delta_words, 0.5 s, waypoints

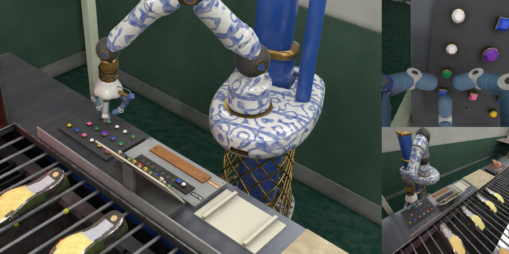R -250 1037 1537, -6 100 5, -90 -3 -44, 23, tips 0 -20 132, 17 9 132, -17 9 133. Base. Camera 1068, 1 57 82, 100 -2 0

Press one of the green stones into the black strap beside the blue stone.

R right 1 down 24 near 2 tipaway 0 open 1t500501501i500500500m500500500 B500500500
